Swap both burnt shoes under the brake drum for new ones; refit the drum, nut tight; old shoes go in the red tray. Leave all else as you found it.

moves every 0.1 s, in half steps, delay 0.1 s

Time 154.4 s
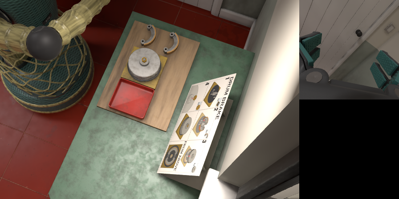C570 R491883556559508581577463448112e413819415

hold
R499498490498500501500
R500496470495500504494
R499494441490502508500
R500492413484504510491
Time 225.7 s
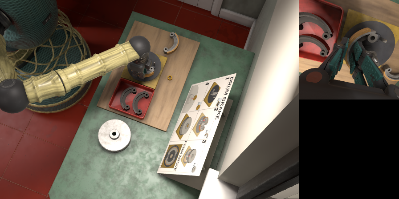C570 R491915432500600500534500594015e387835375

R500508500e502508495
R501510502e504510494
R501510502
R500508500
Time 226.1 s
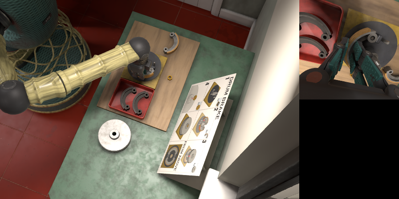C570 R491918432500600500534500594015e387837374

R500508500
R500508500
hold
R500500500500500500500
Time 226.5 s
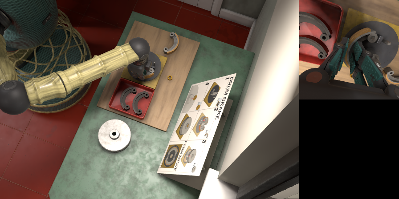C570 R491918432500600500534500594015e387837374

hold
hold
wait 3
R500500500500500500516
hold
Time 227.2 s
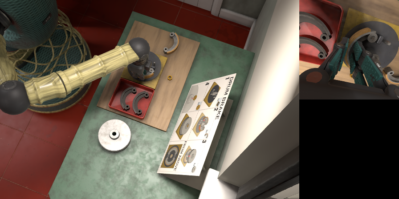C570 R491918432500600500534500594015e387837374

hold
hold
hold
hold
R501482502500498500500
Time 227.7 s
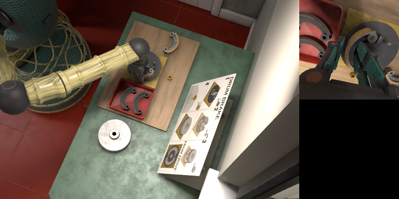C570 R490919432500600500534500594031e387837374

R501462502499494498500
R501438502499484492500e476482498
R503426503499470484500e467486490
R513434513495452474500e468492488
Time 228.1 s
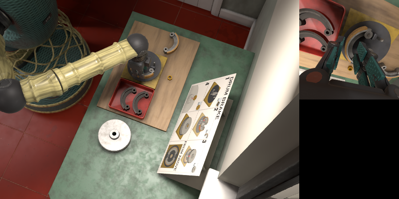C570 R491911432503600500529499596031e385834374

R529450528491440467500e482500489
R547476550486434467500e508508499
R559496562483432470500e533512510
R567514572479430476500e554514522
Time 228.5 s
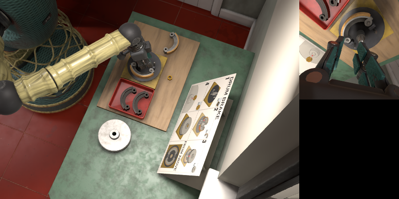C570 R498900440527596500481506598031e382834373

R568524576475430483500e570518533
R571528577474430492500e580520542
R570528575475434496500e583518552
R568526574478446499500e579518553
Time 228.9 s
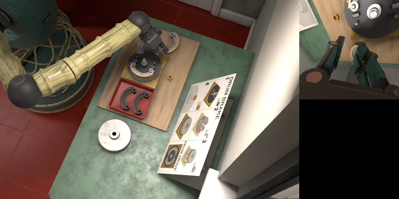C570 R513905455536593500436525573031e396837380

R562526570483460500500e574518555
R552524558487468498500e560516547
R541524545490472501500e549518538
R531526528493478515500e549524538
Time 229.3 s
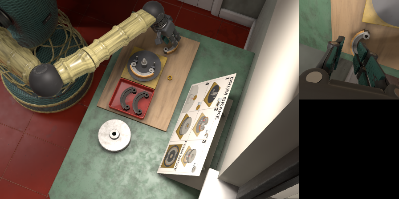C570 R525909468536593500419532549031e412841391

R520536514494484532500e557534544
R516544505498490543500
R514546504500496544500
R511534502500500532500
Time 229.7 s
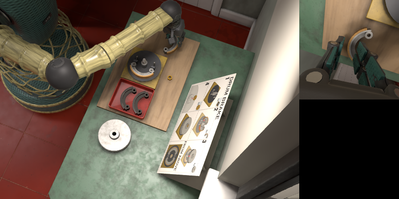C570 R530918472512599500407511536031e424848400

R505522502500502517500
R500508500
hold
hold
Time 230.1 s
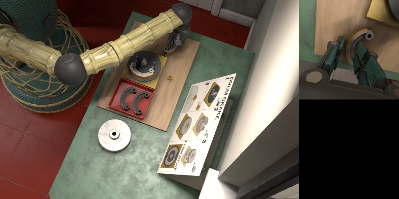C570 R531922472500600500407500537031e430852407

R500500500
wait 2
R500500500
R499500498
hold
R500500500
hold
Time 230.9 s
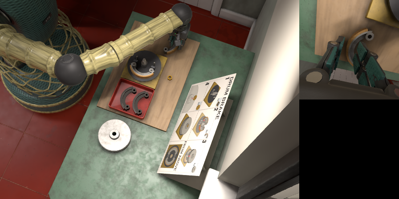C570 R531922472500600500407500537031e430852406

hold
R499514504500498500500
R498526507e506518498
R498528505500498500500
R499520503
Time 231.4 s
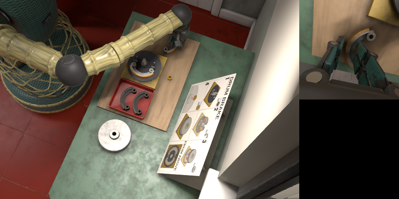C570 R531926473500600500407500536031e431854406

hold
hold
R500500500500500500469
hold
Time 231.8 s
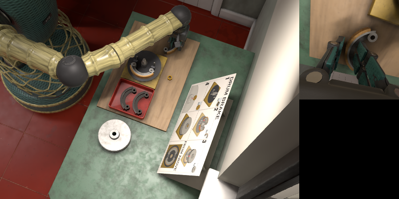C570 R531928473500600500407500536031e431855406

hold
hold
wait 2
R500478500500494500500
R500458500500484500500
